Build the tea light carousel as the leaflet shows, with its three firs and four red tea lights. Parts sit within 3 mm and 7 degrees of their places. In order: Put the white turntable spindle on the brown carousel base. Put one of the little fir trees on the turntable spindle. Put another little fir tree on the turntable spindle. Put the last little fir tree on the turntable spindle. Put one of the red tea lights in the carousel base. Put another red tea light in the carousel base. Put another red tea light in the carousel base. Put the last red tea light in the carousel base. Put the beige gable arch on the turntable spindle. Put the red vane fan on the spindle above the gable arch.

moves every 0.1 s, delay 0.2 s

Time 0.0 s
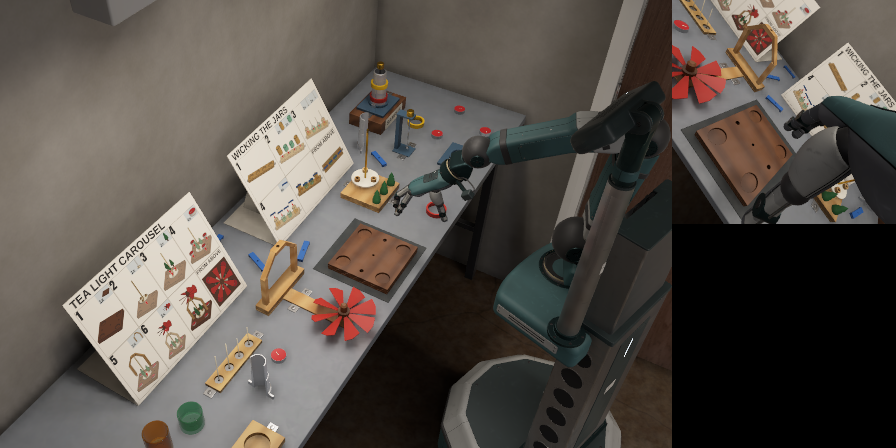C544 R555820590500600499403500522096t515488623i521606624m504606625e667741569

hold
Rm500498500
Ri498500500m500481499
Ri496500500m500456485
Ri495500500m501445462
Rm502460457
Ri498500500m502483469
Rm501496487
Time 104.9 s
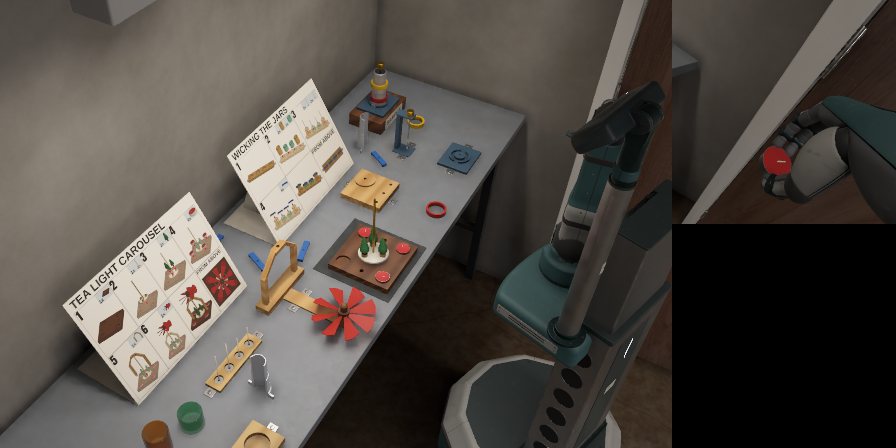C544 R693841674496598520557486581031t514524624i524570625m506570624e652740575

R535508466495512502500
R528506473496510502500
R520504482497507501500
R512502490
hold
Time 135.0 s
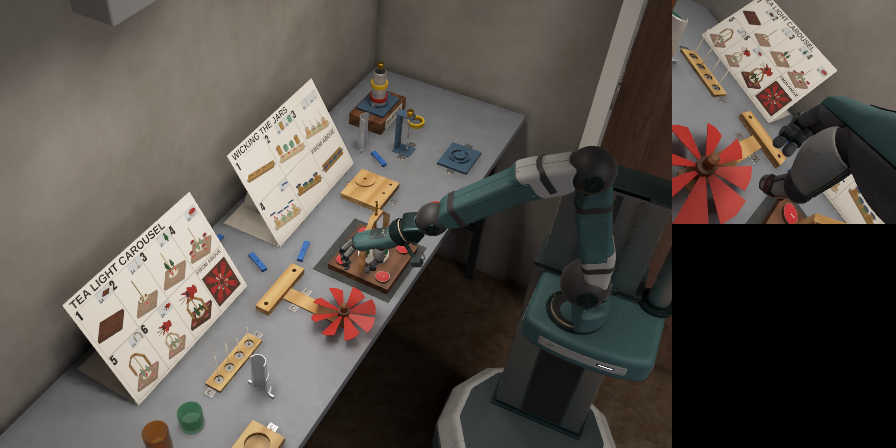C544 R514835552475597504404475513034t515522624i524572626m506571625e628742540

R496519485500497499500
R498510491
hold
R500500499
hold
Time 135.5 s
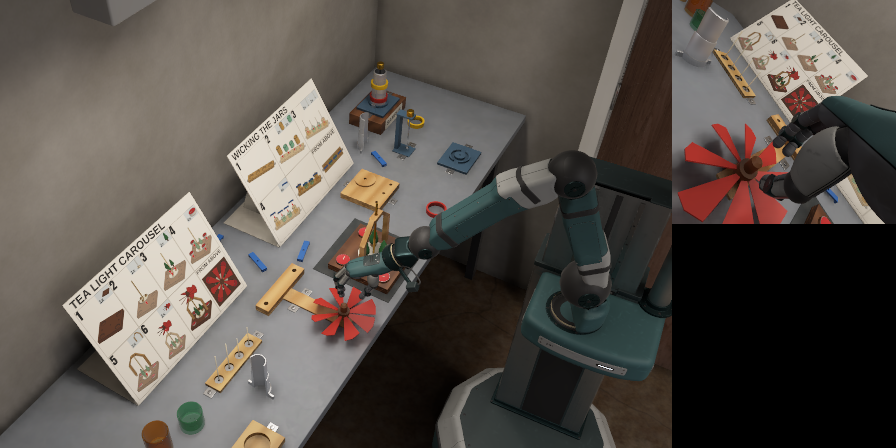C544 R512844545476597502403476508034t515522624i524572626m506571625e621744540

R499500500500500500500
R497503499500500498500
R495507498499500496500
R492511497499500493500
R490513497500499492500
R491515498500499494500
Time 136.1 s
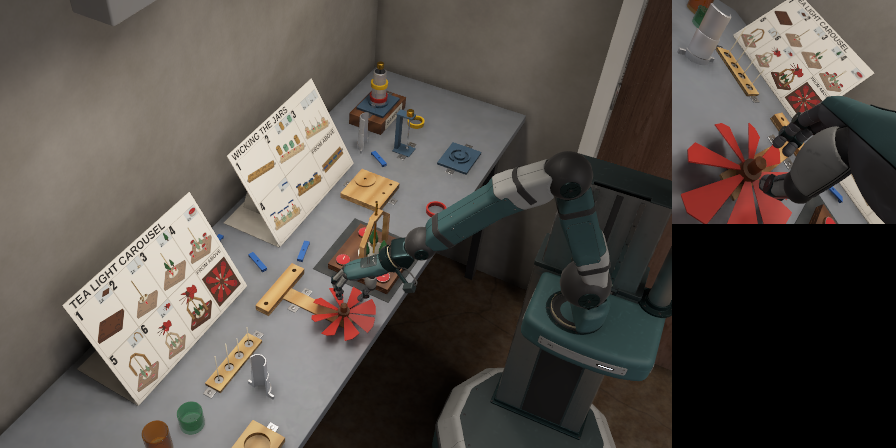C544 R511846545480598501402480508034t515522624i524572626m506571625e619745540

R494517499500500497500
R497515499500500499500
R498511499
R499506500
R500502500500500500500
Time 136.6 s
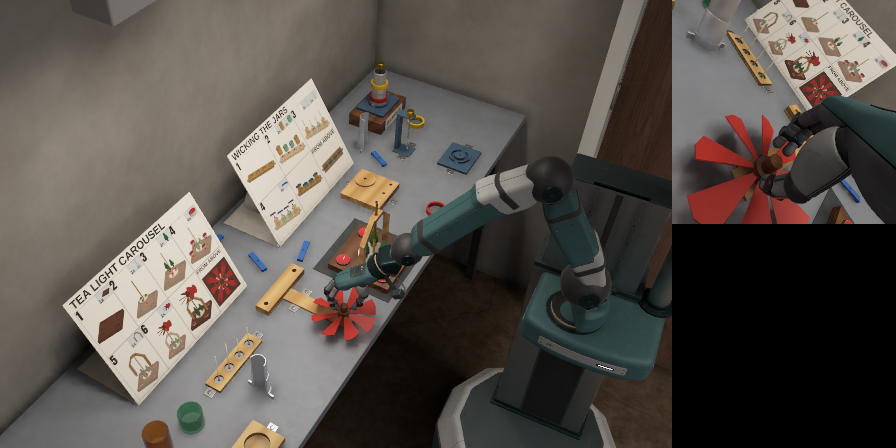C544 R508854544487599501401487507034t515522624i524572626m506571625e611748540

hold
hold
Rt500505500i500493500m500495500
hold
Rt500505500i500493500m500495500
Rt500504500i500493500m500495500
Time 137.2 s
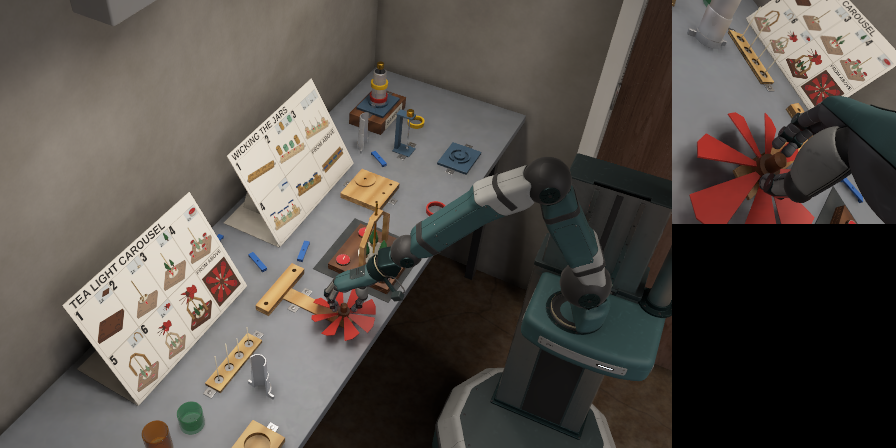C544 R508855544488599501401487507027t515526624i524566626m506568625e610749540

Rt500504500i500493500m500495500
Rt500504500i500493499m500495500
Rt500504500i500493499m500495500
Rt500504500i500494500m500495500
Rt499500500i500499500m500497500
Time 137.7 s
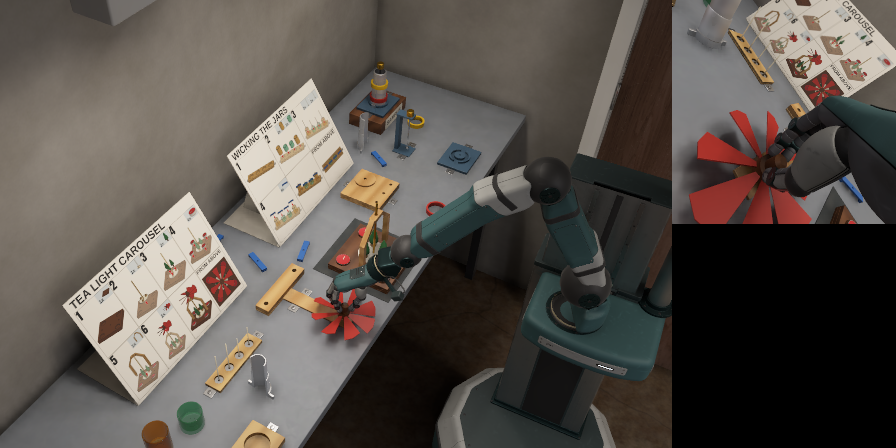C544 R508855544487599501401487507013t515531624i524557626m506561626e610749540

Rt500505499i499498499m500498499
Rt501509497i499497498m500496498
hold
hold
Rm499496498
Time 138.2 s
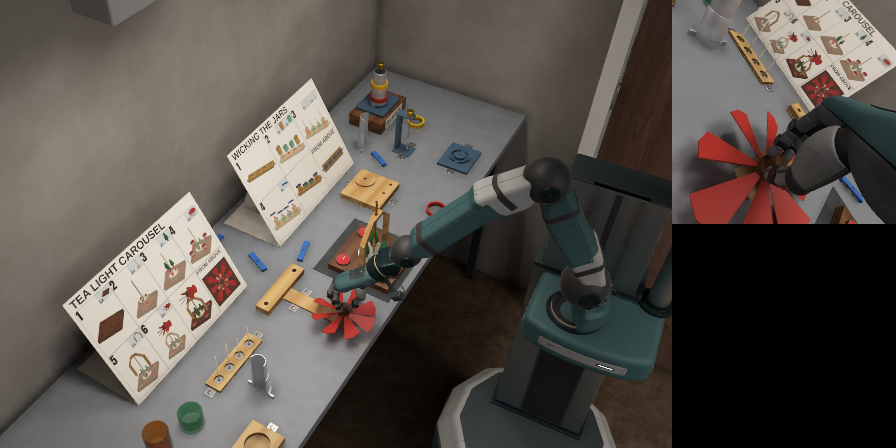C544 R508855544488599501401487507010t516533624i524556625m507559626e610749540

hold
hold
R500491500
R500481500
R500470501
R500463502
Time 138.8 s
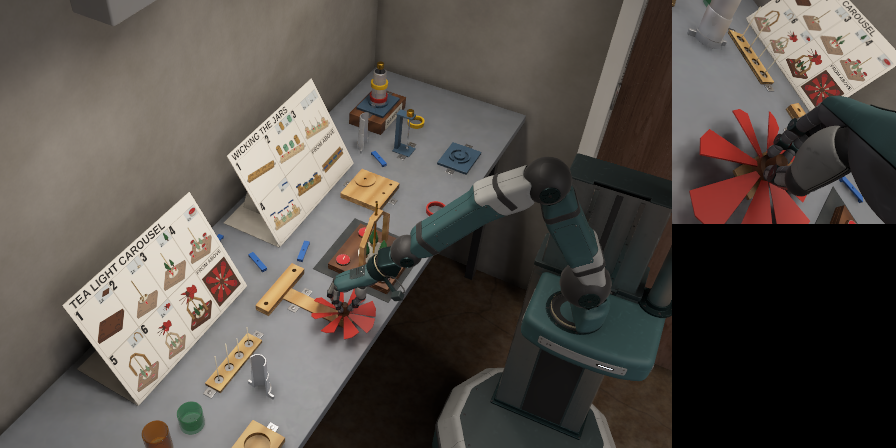C544 R508854544488599501401488507010t516533624i524556625m506559626e610748540

R500454504500501500500
R500448506
R500445508500502500500
R499446510500502500500
R499446513500503500500
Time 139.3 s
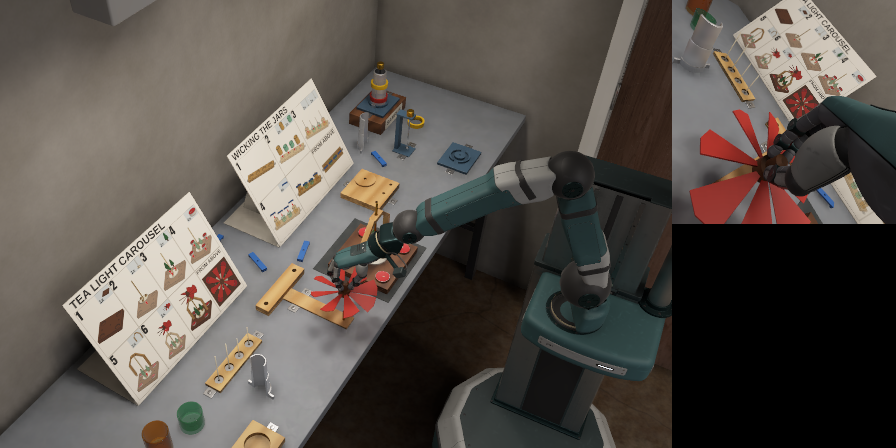C544 R508830546487599501401487508010t516533624i524556625m506559626e624743540

R500447514
R500450513500503500500
R500455513t500506498i499496498
R499466510500502499500
R499477507
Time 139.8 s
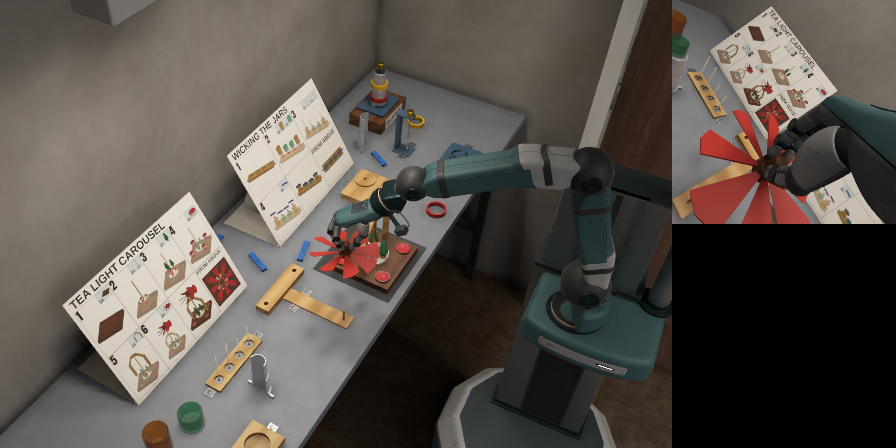C544 R508805551487599502402487512010t516533624i524556625m506559626e630742540

R500489504
hold
hold
hold
B499500500
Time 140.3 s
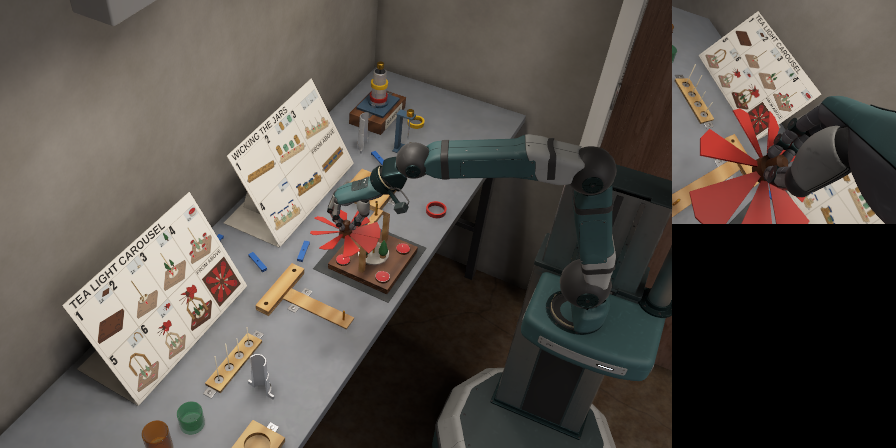C544 R508794554488599502402488514010t515532624i524555625m506559625e630741540

B492500500
B478500500
B463500500
B450500500
B443500501
B440500501
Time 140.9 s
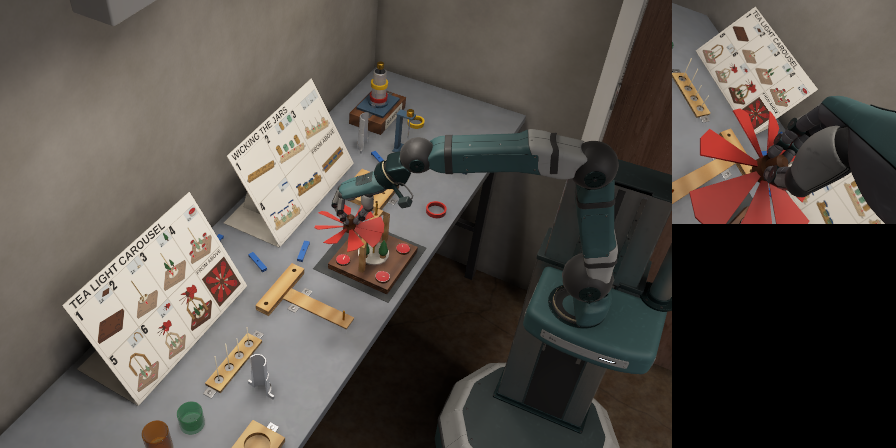C544 R513794564488599502402488514010t515532624i524555625m506559625e637741552

B443500501
B450500500
B462500500
B477500500
hold
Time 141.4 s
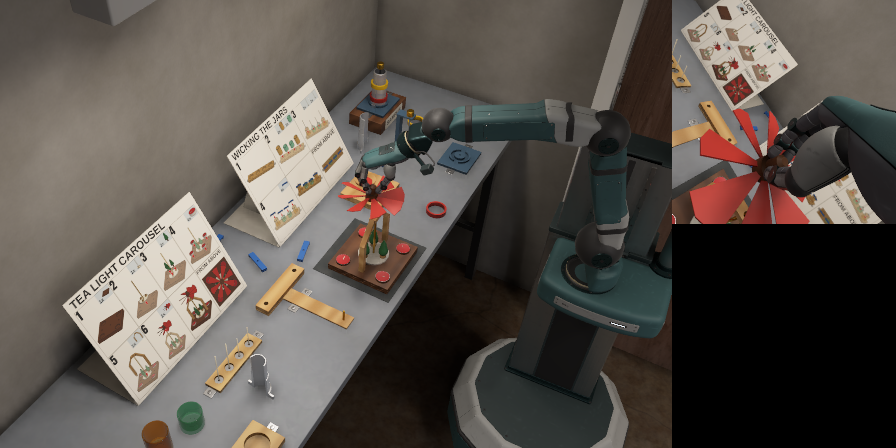C544 R525794588488599502402488514010t515532624i524555625m506559625e647741573

hold
hold
hold
R501504502501499499500
R500509502502498498500
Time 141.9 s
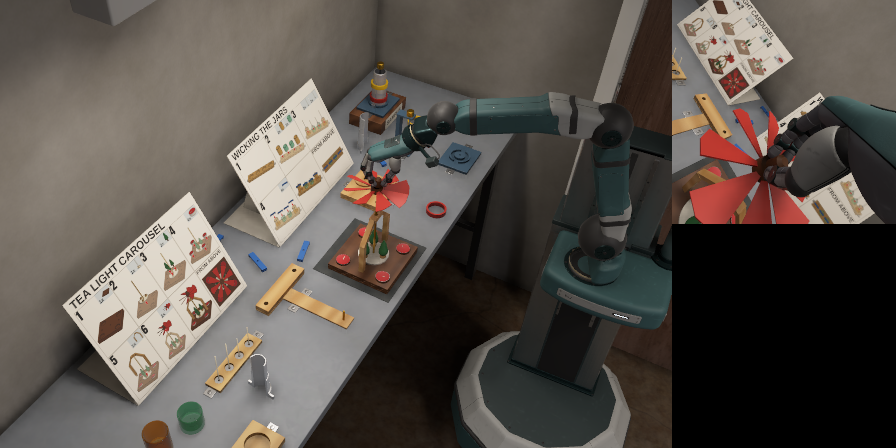C544 R527794592488599502402488514010t515532624i524555625m506559625e650741578

R500512503503497498500
R501513504504496498500
R501514504504496497500
R501514505504496497500
R500511504503497498500
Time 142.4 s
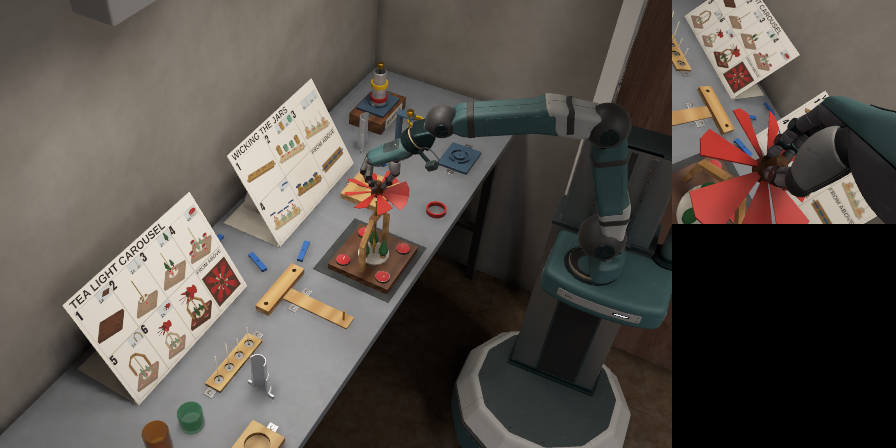C544 R528799594490599506401490510010t515532624i524555625m506559625e649742578

R501508503502498499500
R500505501501499499500
hold
R500500500
hold
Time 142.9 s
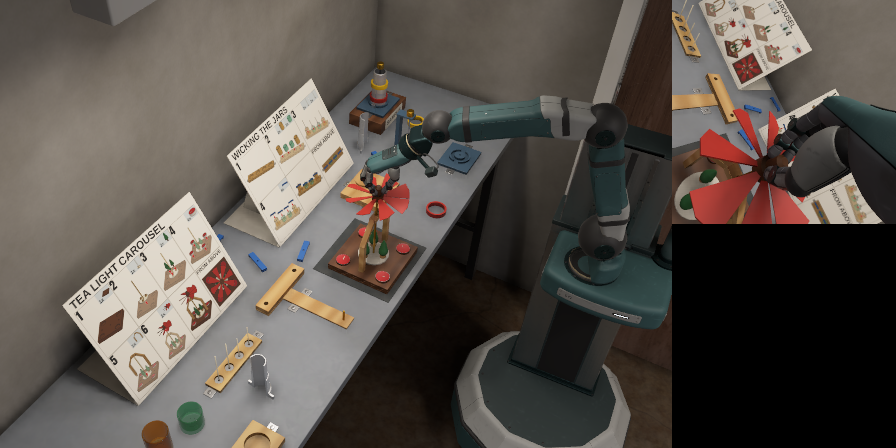C544 R528804596494599510400493504010t515532624i524555625m506559625e647742579

hold
hold
R500501500
R500503500
R499505499t500507499i499498500m500496498
R499506499
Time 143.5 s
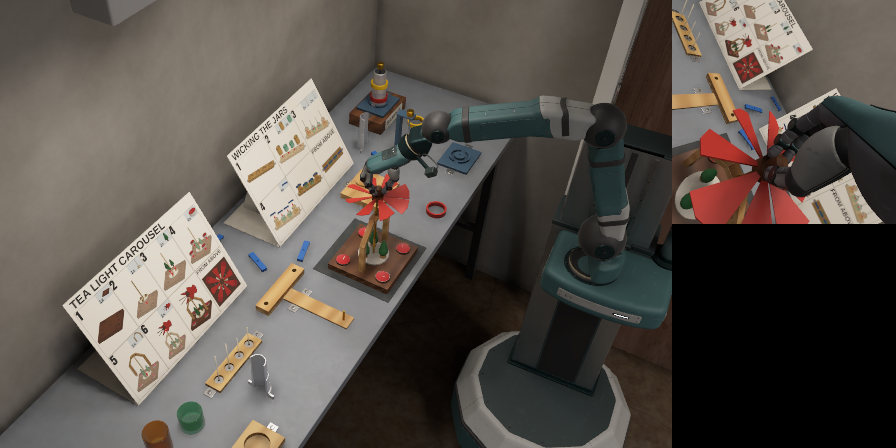C544 R528805596494599510400493504010t515532624i524555625m506559625e647742579

R500505500
R500504500
R500504500
R500504500
R500504500
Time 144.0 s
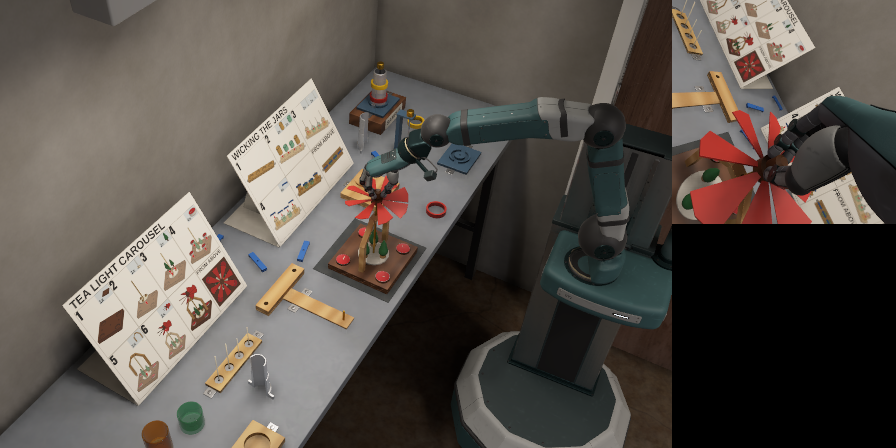C544 R528807595494599510400493504010t515532624i523555625m506559625e646742579

R500504500
R500504500
R500504500
R500505500
R500505500
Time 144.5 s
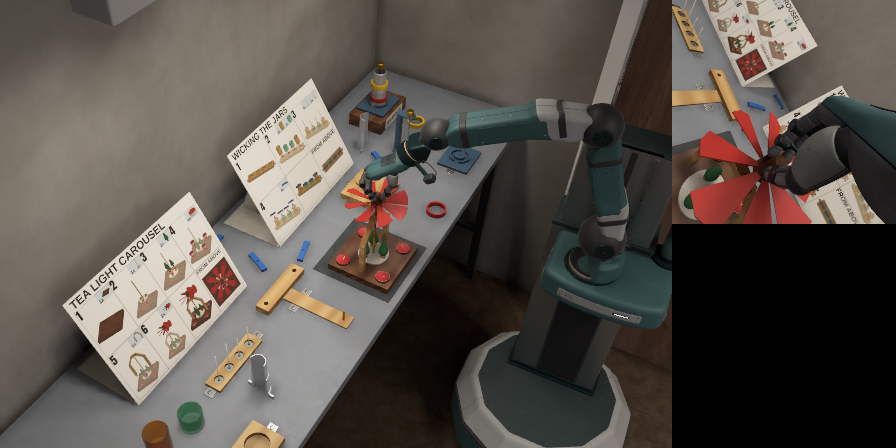C544 R528809596494599510400493504010t515532624i523556625m506559625e646742579

R500503500
hold
hold
Rt500504499i500498499m500498499
Rt500501500i500499500m500499500
Rt500498500i500502500m500502500
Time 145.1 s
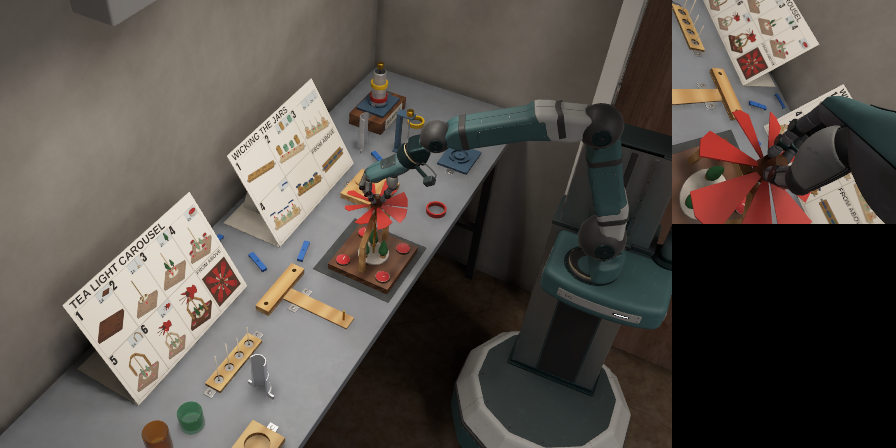C544 R528811596494599510400493504010t515532624i524556625m506559625e646743579

Rt500496500i500504500m500504500
Rt500491500i500512500m500509500
Rt500489500i500516500m500511500
Rt500493500i500512500
hold
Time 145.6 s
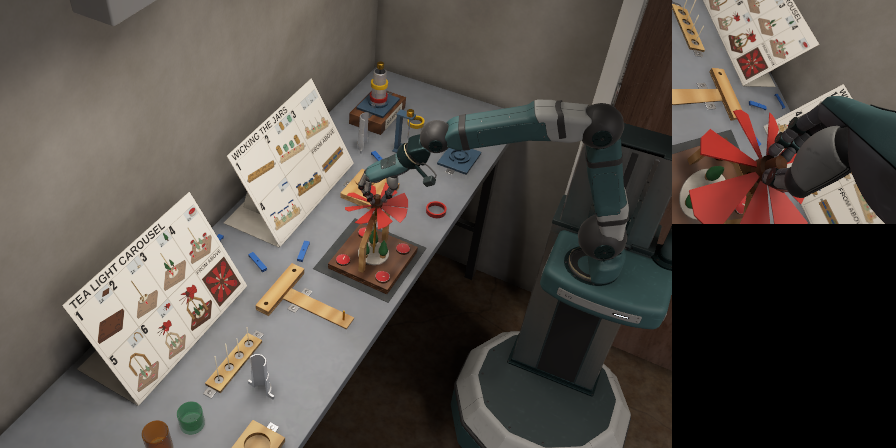C544 R528811596494599510400493504020t515528625i524560625m506564625e646743579

hold
hold
hold
Rt500501500
hold
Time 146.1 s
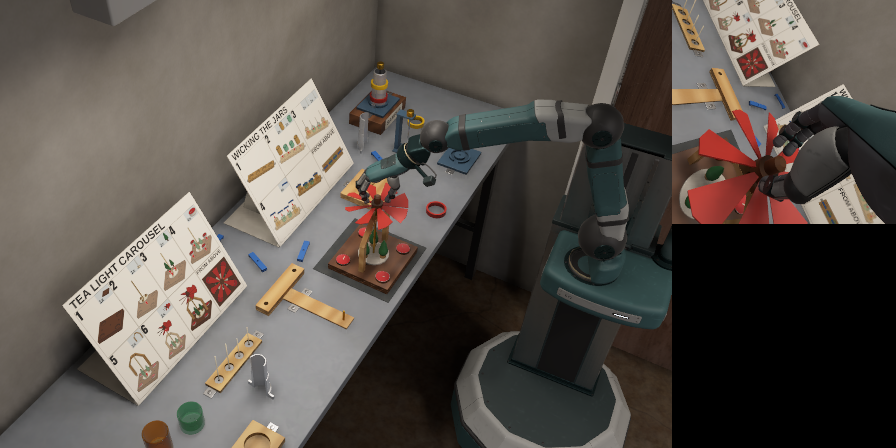C544 R528811596494599510400493504037t515521625i524572625m506572625e646743579

hold
hold
R500490500
R502480501
R509472506500502503500
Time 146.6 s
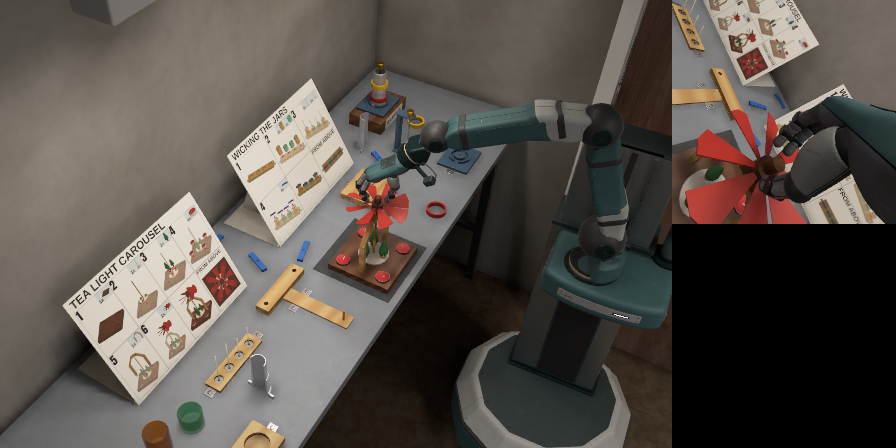C544 R528811596494599510400493504036t515521625i524572625m506572625e646743579

R517470512499505506500
R526474519498509509500
R532480524497512512500
R534486525498512512500
R531488523498511511500
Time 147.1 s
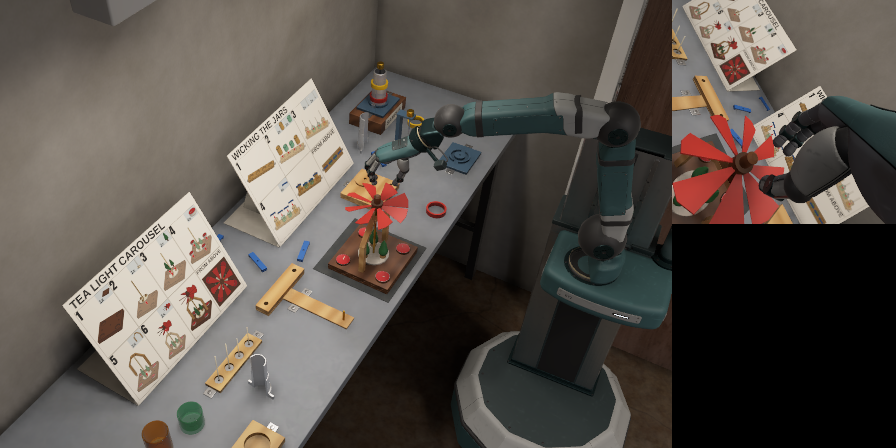C544 R536797601485598509402484514036t515522625i524572625m506572625e661740577

R523492518499508508500
R515495513499505505500
R508497508500503502500
hold
hold
